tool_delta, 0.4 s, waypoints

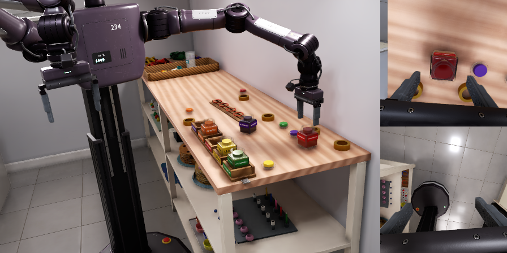R -326 278 892, 0 100 0, -87 0 -50, 110. L 400 526 1313, 0 100 0, -36 0 93, 81. Base. Camera 639, -4 36 93, 100 10 0

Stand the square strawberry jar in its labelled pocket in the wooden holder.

R501500500 L500500566500500500501 B500500500
